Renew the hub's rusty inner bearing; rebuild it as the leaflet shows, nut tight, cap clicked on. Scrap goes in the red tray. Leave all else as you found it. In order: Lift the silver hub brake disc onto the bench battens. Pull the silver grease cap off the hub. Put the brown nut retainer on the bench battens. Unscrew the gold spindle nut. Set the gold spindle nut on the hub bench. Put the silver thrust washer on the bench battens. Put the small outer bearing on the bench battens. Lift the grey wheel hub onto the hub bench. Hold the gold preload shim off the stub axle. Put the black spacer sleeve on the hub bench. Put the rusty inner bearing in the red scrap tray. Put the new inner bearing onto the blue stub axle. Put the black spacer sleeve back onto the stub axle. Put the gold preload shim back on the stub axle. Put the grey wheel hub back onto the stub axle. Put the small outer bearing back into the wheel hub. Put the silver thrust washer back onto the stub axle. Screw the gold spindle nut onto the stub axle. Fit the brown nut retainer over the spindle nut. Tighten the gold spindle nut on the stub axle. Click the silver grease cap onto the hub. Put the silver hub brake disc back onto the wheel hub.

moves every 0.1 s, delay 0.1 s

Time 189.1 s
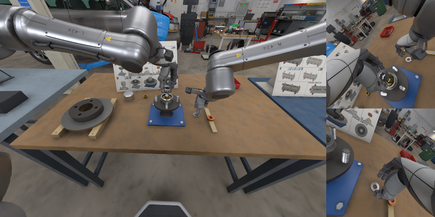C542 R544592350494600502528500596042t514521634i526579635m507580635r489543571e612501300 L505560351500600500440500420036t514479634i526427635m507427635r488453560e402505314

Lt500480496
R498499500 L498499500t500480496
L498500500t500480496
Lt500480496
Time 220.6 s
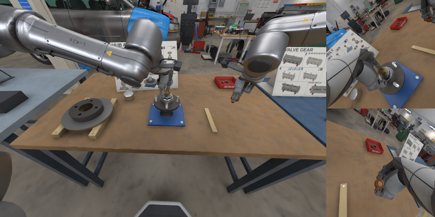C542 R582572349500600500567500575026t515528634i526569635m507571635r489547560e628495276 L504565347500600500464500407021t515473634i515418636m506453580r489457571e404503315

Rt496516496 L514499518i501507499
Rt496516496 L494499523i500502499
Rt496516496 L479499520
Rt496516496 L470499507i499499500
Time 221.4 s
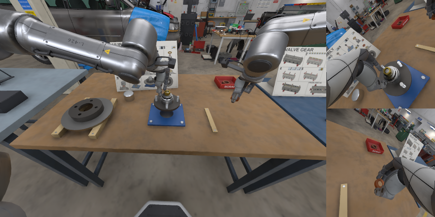C542 R582572349500600500567500575026t515528634i526569635m507571635r489547560e629495276 L500565350500600500463500407018t515473634i516425635m506453580r489457571e401505314

Rt496516496 L528499490e527497512
Rt496516496 L525500505i502508499e525500512
Rt496516496 L514499518i501507499
Rt496516496 L495499523i500502500
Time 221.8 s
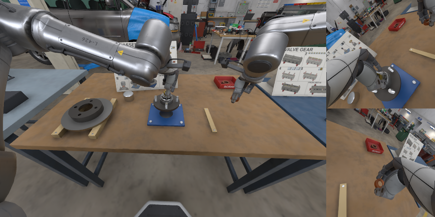C542 R582573349500600500567500575026t515528634i526569635m507571635r489547560e628495276 L509565349500600500463500407019t515473634i516424635m506453579r489457571e409503317

Rt496516496 L479500519
Rt496516496 L469499508t500499500
Rt496516496 L468500499t502492499
Rt496516496m499492497 L490500490t501492499
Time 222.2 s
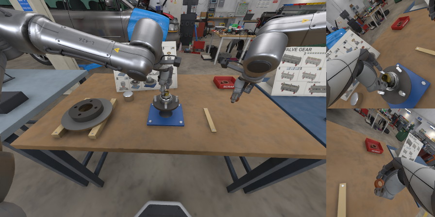C542 R581573349500600500567500575026t515528634i526569635m507571635r489547560e628495276 L501565355500600500464500407022t514477634i516424635m506453579r489457571e404505317

Rt496516496 L513499488t500498500
Rt496516496 L517499491
Rt496516496 L508499496t500501500
Rt496516496
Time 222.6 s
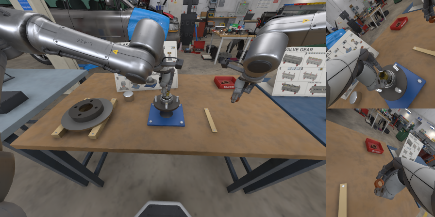C542 R582573349500600500567500575026t515528634i526569635m506571635r489547560e628495276 L504565351500600500463500407018t515473634i516424635m506453579r489457571e405505316

Rt496516496
Rt496516496
Rt496516496
Rt496516496 L499499499500490500500e510495501
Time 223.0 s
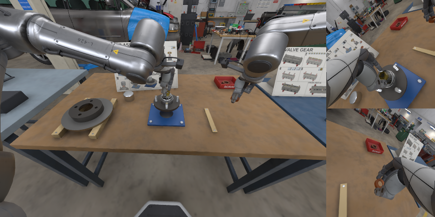C542 R582573349500600500567500575026t515528634i526569635m506571635r489547560e628495276 L504565351500600500463500407018t515474634i516424635m506453579r489457571e406505316

Rt496516496 L499499499500471500500
Rt496516496 L500499498500457500500e541481505
Rt496516496 L500500499501452501500
Rt496516496 L500499499501462501500
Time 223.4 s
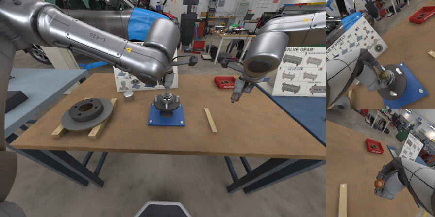C542 R582572349500600500567500575026t515528634i526569635m506571635r489547560e628495276 L504565351501600499506499400018t515474634i516424635m506453579r489457571e414500317

Rt496516496 L499499499501481501500
Rt496516496 L498499499
Rt496516496
Rt495516496
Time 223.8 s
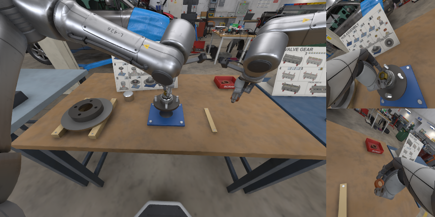C542 R581572349500600500567500575026t515528634i526569635m506571635r489547560e628495276 L504565351500600500531500405018t515474634i516424635m506453579r489457571e424496318

Rt495516496 Lt501497500i500504500
Rt495516496 Lt501496500i500505500
Rt495516496 Li500505500
Rt495516496 Lt501497500i500505500
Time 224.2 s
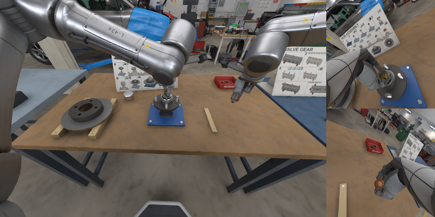C542 R582572349500600500567500575026t515528634i526569635m506571635r489547560e628495276 L504565351500600500531500405014t515471634i517428636m506453579r489457571e424496318

Rt495516496 Lt500497500i500505500
Rt495516496 Lt500501500i500506500
Rt495516496 Li501506500
Rt495516496 Lt501489497i502512496
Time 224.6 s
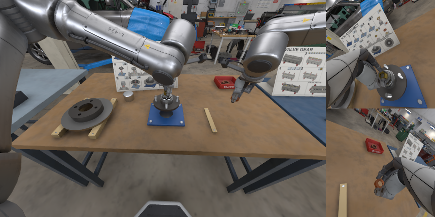C542 R582572349500600500567500575026t515528634i526569635m506571635r489547560e628495276 L504565351500600500531500405011t515470634i517432636m506453580r489457571e424496318

Rt495516496 Lt504466487i506533484m500500497r500500497
Rt495516496 Lt507449472i510548467
Rt495516496 Lt509445467i512550462m501500496r500500497
Rt495516496 Lt509445467i512551462m501500497r500500497
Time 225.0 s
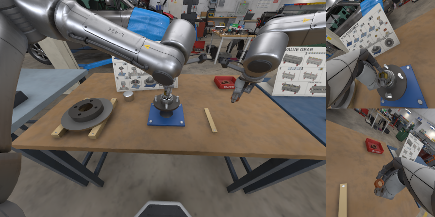C542 R582572349500600500567500575026t515528634i526569635m506571635r489547560e628495276 L504565351500600500531500405007t516467633i517434635m506453577r489457569e424496318

Rt495516496 Lt508447468i512552462m500500497r500500497
Rt495516496 Lt508450469i513554462m500500497r500500497
Rt495516496 Lt507451469i513555461m500500497r500499497
Rt495516496 L499498502500509500500t507451469m500500497r500499497
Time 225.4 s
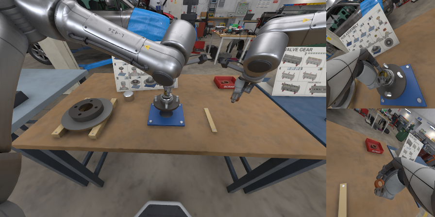C542 R582572349500600500567500575026t515528634i526569635m506571635r489547560e628495276 L504565350500600500531500405006t516464633i517431635m507453573r489456565e424496319

Rt495516496 L499498502500526500500t507451469m500500497r500499497
Rt495516496 L498498502500540499500t507451469m500500497e460516497
Rt495516496 L498498502500546499500t506452469m500499497r500499498
Rt495516496 L499498502501546499500t506452470i513556461
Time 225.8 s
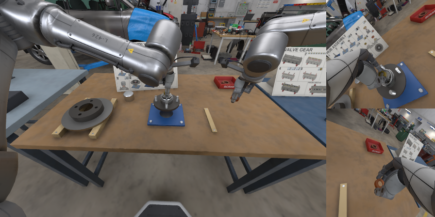C542 R582572349500600500567500575026t515528634i526569635m506571635r489547560e628495276 L504566350499600499491499400006t516463633i516430634m507453569r489455562e415500318

Rt495516496 L500498502501543499500t506452470m500499499r500498499e464519494
Rt495516496 L500498503500539499500t506452470
Rt495516496 L500498503500535499500t506452470
Rt495516496 L500498503500530498500t506452470
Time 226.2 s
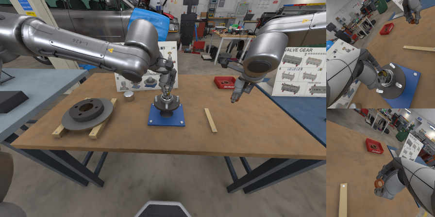C542 R582572349500600500567500575026t515528634i526569635m506571635r489547560e628495277 L504566350499600500438499422006t516463633i516430634m507452568r489453560e402507316

Rt495516496 L501498503500524498500t506452470
Rt495516496 L501498503500516499500t506452470
Rt495516496 Lt506452470
Rt495516496 Lt506452470
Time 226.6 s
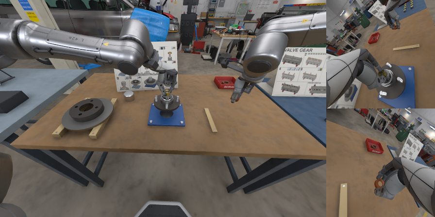C542 R582572349500600500567500575026t515528634i526569635m506571635r489547560e628495277 L504566350500600499419499442006t516463633i516429634m507452568r489453560e397510315

Rt495516496 Lt505452470
Rt495516496 Lt505452470
Rt495516496 L500500500500500500500t505452470
Rt495516496 Lt505452470
Rt495516496 Lt505453471i513558460
Rt495516496 Lt505454471
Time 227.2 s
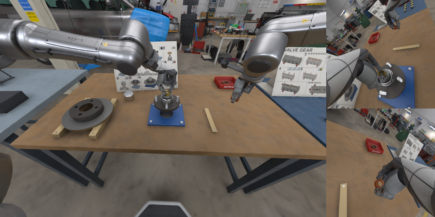C542 R582572349500600500567500575026t515528634i526569635m506571635r489547560e628495276 L504566350500600499419499441006t517462632i516428634m507452568r489453560e397510315

Rt495516496 L500499499500500500500t504454471
Rt495516496 Lt504454471
Rt495516496 Lt504455472i513560460
Rt495516496 Lt504455472
Rt495516496 Lt504455472
Rt495516496 L500499499500500500500t504455472
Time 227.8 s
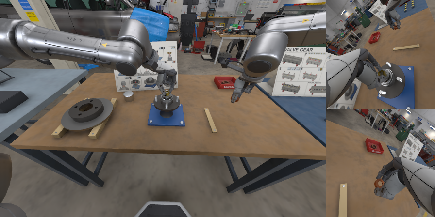C542 R582572349500600500567500575026t515528634i526569635m506571635r489547560e628495276 L504566350500600499420500440005t517461632i516427634m507452568r489453560e396510314

Rt495516496 Lt503456472i513560459
Rt495516496 Lt503456472
Rt495516496 Lt503456472
Rt495516496 Lt501471486i508542482
Rt495516496 Lt500495499i501508499
Rt495516496 Lt500501500i500499500
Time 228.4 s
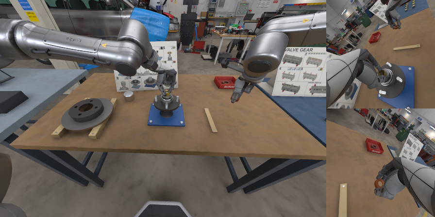C542 R582572349500600500567500575026t515528634i526569635m506571635r489547560e628495276 L503566350500600499421500439006t517461632i516427634m507452568r489453560e396510314

Rt495516496
Rt495516496 Lt500499499i500498500
Rt495516496 Lt500499499i500499500
Rt495516496 Lt500502499i500496500
Rt495516496 Lt500502499
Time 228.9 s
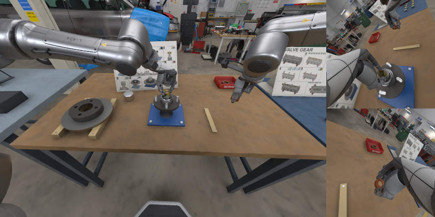C542 R582572349500600500567500575026t515528634i526569635m506571635r489547560e628495276 L503566349500600499420499440010t516464632i516424635m507452568r489453560e396510314

Rt495516496 L500496500500502500500t500502499i500498500
Rt495516496 L501488502501504500500t500501500i500501500
Rt495516496 L502485503501504500500t499502501m500501502r500501502
Rt495516496m500492497 L502490501t499505502m500501505r500502505
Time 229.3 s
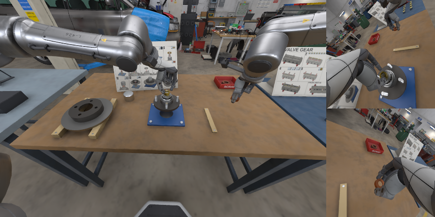C542 R582572349500600500567500575026t515528634i526569635m506571635r489547560e628495276 L504563350500600500418500443013t516466632i516422635m507452568r489453560e396509314

Rt495516496 Lt499507502m500502507r500501506
Rt495516496 Lm500501507r500501506
Rt495516496 Lt499504501i500501501m499500506r500501505
Rt495516496 Li501500501m499499505
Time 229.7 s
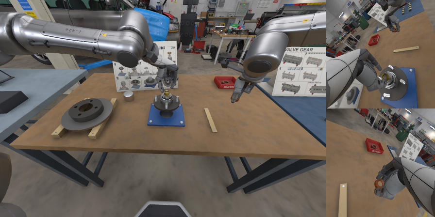C542 R582572349500600500567500575026t515528634i526569635m507571635r489547560e628495276 L504562351500600500417500444018t515472634i516423635m507454575r489455567e397508314

Rt495516496 Lt499508502i501493502m499499511r500501502
Rt495516496 L499499499t497519502i502482502m499492531
Rt495516496 Lt495529500i504474501m499464550r500500501
Rt495516496 Lt496528498i508474498m500440545r500500501
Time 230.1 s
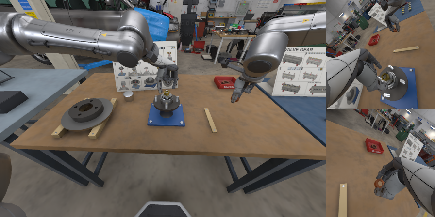C542 R582572349500600500567500575026t515528634i526569635m507571635r489547560e628495276 L504562351500600500417500444040t512486636i518409638m505451600r489456570e397508314

Rt495516496 Lt497518497i507483497m501450525
Rt495516496 Lt499508498m501469504
Rt495516496 Lm501486499
Rt495516496 Lm501492500
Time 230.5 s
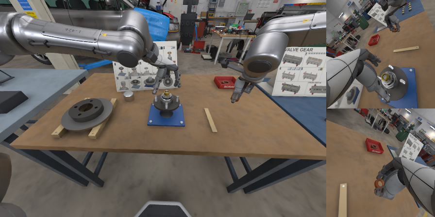C542 R582572349500600500567500575026t515528634i526569635m507571635r489547560e628495276 L504562351500600500417500444103t509509633i525388635m506393635r489456571e397508314

R499494499t495516496 L499497499t500498501i500502501m500506501
R497481499t495516496 L499492499t501494500i500506500m500512500
R490469499t495516496 L495485501t501491501i500509501m500512500
R476460499t495516496 L484478508500498500500t502490501i500510500m500509500
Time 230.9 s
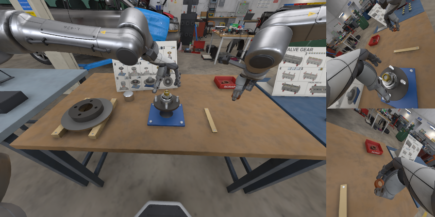C542 R581568349500600500567500574026t515528634i526569635m507571635r489547560e628494275 L504560351500600500417500444096t509507633i525393636m507398635r489456571e397508313

R461462500t495516496 L469479517500496500500i500510500m500505500
R447474502t495516496e463477524 L454487526500494500500i500510500m500505500e476501484
R439488502t494516496e455478530 L445496532500493500500t500498498i500503500m500504500e473506483
R436496502t494516495e451482533 L442500534500493500500t501495499i500503500e474509484
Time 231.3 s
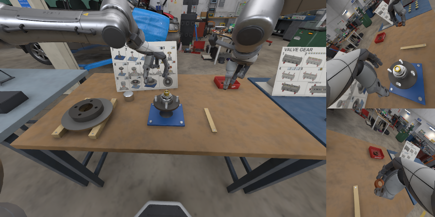C542 R564555349500600500567500575026t515528634i526569635m507571635r489547560e618486280 L490553359500600500421500438076t511498635i525405636m507405635r489456571e390506308

R437499501t494516495e450487532 L442501534500493500500t499500500i500501500e476511486
R438499501t494516496e448490530 L443504534501493500500t500481499i500512499m500511498r500500499e480511488
R438499500t494516496e447493527 L445512532501493501500t500498500i501500500m500501500r500500501
R437499501t495516496e445495524 L449525530501493501500t500499499i500499499m500498500
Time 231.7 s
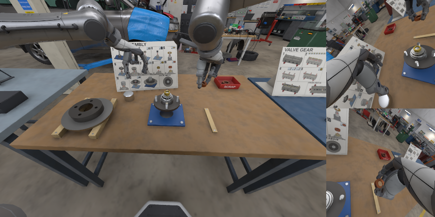C542 R537555350501600500567500574026t515528634i526569635m507571635r489547560e597480292 L466555374501600500428500431059t512488634i525412635m507413635r489456571e380510301

R438500501t495517496e445498521 L457539525500494501500t500502500i500498500m500497501r500500501
R439501501t495516496e445501518 L469551518500496501500t500501500i500499500m500498500
R447504501t494516496e452504516 L481554511m500499500
R465513500t494516496 L491547505501499500500
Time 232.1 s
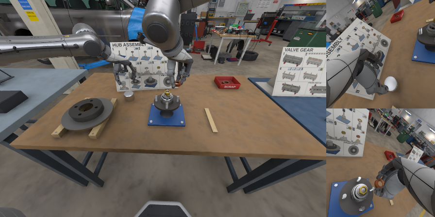C542 R511555351501600499567500574026t515528634i526569635m507571635r489547560e574478301 L450572384500600499433499426064t512489634i526409635m507409635r489456572e375518299

R483517499t494516496 L498533501501499500500
R496511499t494516496 L502515499
Rt494517495 L503503498
Rt494517495
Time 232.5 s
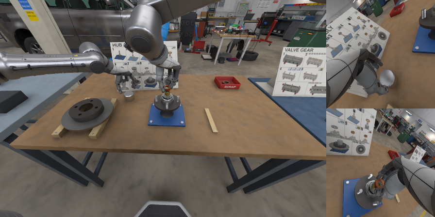C542 R504560351501600500567500574026t515527634i526569635m507571635r489547560e564480305 L448584385500600500434500425066t512490634i526408636m507408635r489456572e373524300

Rt494517496
Rt494516496
Rt494516496
R502499499t494516495 L502499499
Rt494517495
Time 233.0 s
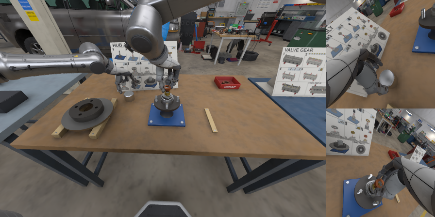C542 R504560351500600500567500575026t515528634i526569635m507571635r489547560e564480305 L448584385500600500434500425066t512490634i526408636m507408635r489456572e373525300

Rt494517495
Rt494516496
Rt494516496
Rt494516496 L501499499
R501504499t494516496 L501508499
R501509498t494516496 L501519498
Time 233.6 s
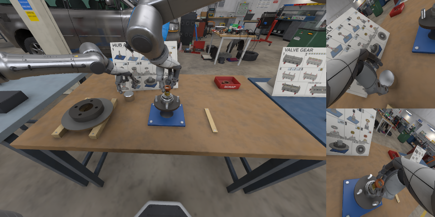C542 R504560351500600500567500575026t515528634i526569635m507571635r489547560e564480305 L448584385500600500434500425066t512490634i526408636m507408635r489456572e373525300

R501512499t494517496 L501526498
R501512499t494517496 L500525499
R502508499t494517495 L501517499
Rt494517495
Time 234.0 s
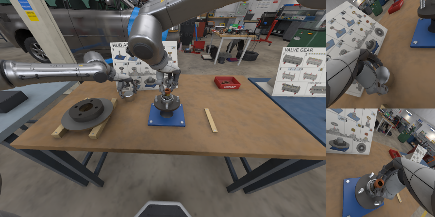C542 R504565351500600500567500575026t515528634i526569635m507570634r489547560e564482306 L448594384500600500434500425066t512490634i526408636m507408635r489456572e373529301

Rt494516495 L501500499
Rt494516495
R500500499t495514497i499494499m500493498 Lt500499500i500501500m500501500
Rt498506499i500498499m500497499 Lt501496500i500504500m500504500
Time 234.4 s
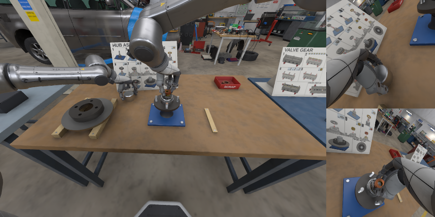C542 R505566351500600500567500575026t515528634i526569635m507570634r489547560e564483307 L448596385500600500434500425066t512490634i526408636m507408635r489456572e373530301

Rt500500501i500501500m500500499 Li500505500m500505500
Rt500499500m500501500 Lt501496500i500505500m500505500
Ri500501500 Lt501496500i500505500m500505500
Rt500499499i500501500m500501500 Lt500501500i500505500m500505500
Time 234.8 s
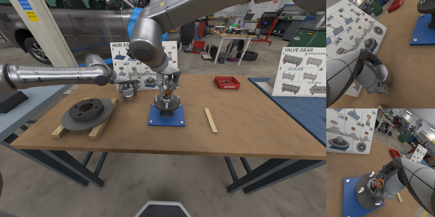C542 R504566351500600500567500575029t514526635i526570635m507572634r489547560e563483307 L448596385500600500434500425058t512487634i526413636m507413635r489456572e373530301

Rt500498500i500502500m500502500 Lt500501500i500501500m500501500
Rt499494500i500507500m500506500r500499502 Lt500493499i500502499m500502499r500500499
Rt499496500i500508500m500507500r500499505 Lt501484499i499504500m500504499r500500497
Rt500498500m500505500r500499506 Lt501480497i499508499m500507498
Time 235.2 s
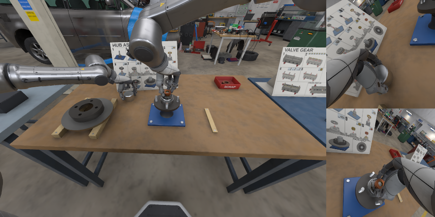C542 R504566351500600500567500575034t514524634i526573635m507575635r489546561e564483307 L448596385500600500434500425057t512488634i526415635m507414635r489456572e373530301

Rr500499506 Lt501483498r500500497
Rr500499505 Lt501482497i499511498m500510498r500500497
Rr500498504 Lt501483498r500500497
Rr500499503 Lt501482498r500500497
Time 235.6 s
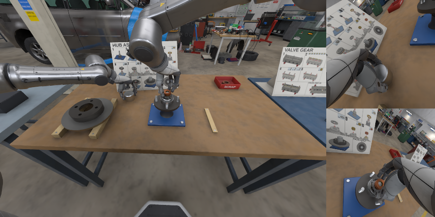C542 R504566351500600500567500575042t514521634i526579635m507580635r489545567e564483307 L448596385500600500434500425054t513485634i526415635m507414635r489456568e373530301

Lt501482497r500500497
Rt500501500 L501498499t501481497i499509499r500499497
R501492499t501504500i499496500m500496500 L501493499t501481497r500499497
R502482499t501505500 L501486499t501481497r500499497
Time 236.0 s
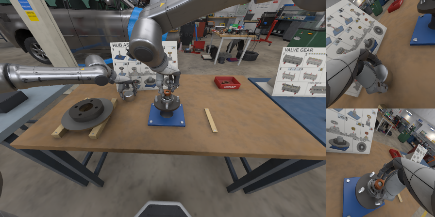C542 R504566351500600500567500575042t514522634i526579635m507580635r489544571e564483307 L448596385500600500434500425054t513485634i526416635m507415635r489456564e373530301

R511468498500501500500i500496500m500496500 L502474498t501481497r500499498e503487499
R522458497500503500500t501504500i500496500m500496500 L503462497t501481497
R541465496500507500500i500499500m500499500e531487482 L508450495t501481497r499498499
R556482496500511500500t500499500i500501500e540493483 L513444492t501482497
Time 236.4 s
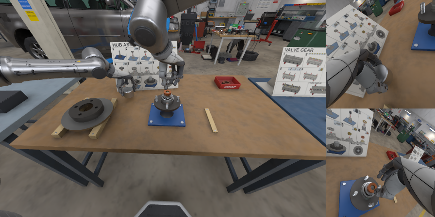C542 R509554351500600500568500573032t515527634i526574635m507575635r489544571e569478302 L449586384500600500434500425054t513485634i526416635m507415635r489455561e373525300

R565495496500512500500t500499500i500501500e545500485 L522444487t501482497
R567500496500512500500t500506499i500497500m500497500r500500499e546503485 L530448482t501482497
R567500495500512500500t500500501i500501500m500500501r500500501 L538457476t501481498
R565499495500512499500t500501500i500501500 L545467472t501481498
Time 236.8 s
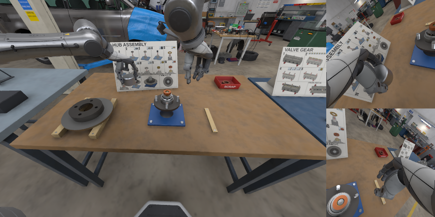C542 R530550350499600500577500563032t515527634i526574635m507575635r489544571e588476294 L455566381500600500434500425054t513485634i526416635m507415635r488453560e376515299

R555500496500511499500i500500501m500499500r500500501 L549478470t501481498
R542501497500508499500 L552486468t501481497e523484513
R525501498499505499500i500498500 L553493467t501481497e526485515
L553497467t501481497e528489517
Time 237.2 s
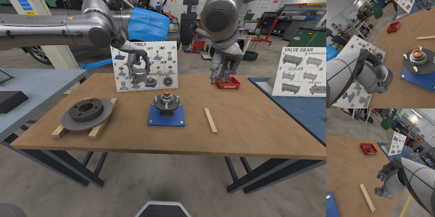C542 R556550348499600500587501549028t515529634i526574636m507573635r489544572e603479288 L476554368500600500434500425054t513485634i526416635m507415635r488453560e383508303

R501499499 L552500468t501482497e531491518
L550501469t501482497e533490517
L538508475t501482497
L523516484t501481497
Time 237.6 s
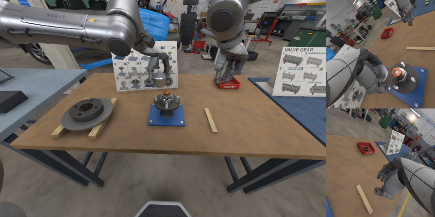C542 R558550348500600499588500548027t515529634i525572635m507572635r489544572e605480287 L498554355500600500434500425054t513485634i526416635m507415635r488453560e396503310

L509515493t501481498
L502507497t501482498
Lt501482497
Lt501481497
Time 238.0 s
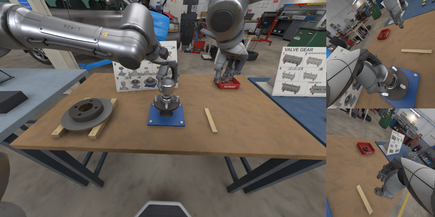C542 R558550348500600499588500548027t515529634i525572635m507572635r489544572e604480287 L505559351500600500434500425054t513485634i526416635m507415635r488453560e400504313

Lt501481497
Lt500481497
Lt500482497
R499499498 L498499500t500482497
R499499498 Lt500482497
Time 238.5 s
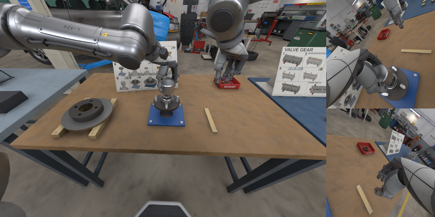C542 R558550348500600500588500548027t515529634i525572635m507572635r489544572e604480287 L505559351500600500434500425054t513485634i526416635m507415635r488453560e400504313

Lt500481498
Lt500481498
Lt500481498
L500501499t502470494i499515498m499514497r501501501
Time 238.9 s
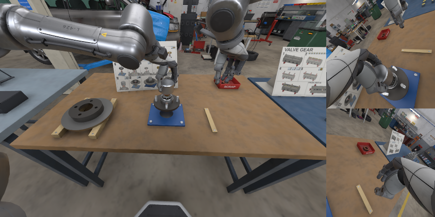C542 R558550348500600500588500548027t515529634i525572635m507572635r489544572e604480287 L504559351500600500434500425054t513485634i526416635m507415635r488453560e399504313

L500507498t505451484i498525495m499524493r501501502
L500512498t507440474i497532491m499530489r500501501
L500515499t507440474
L500514499t508439472i496533490m499532488r500500499
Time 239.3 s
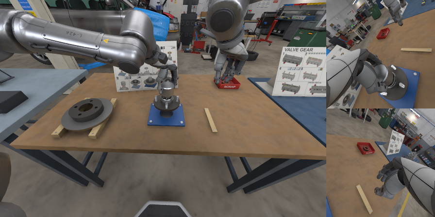C542 R558550348500600500588500548027t515529634i525572635m507572635r489544572e604480287 L504562351500600500434500425052t513484634i527416635m507416635r489454561e399506314

L500513499t508440472i496534490r500499499
L499512499t508440472
L499511499t508439472
L500510499t508439472m499531488
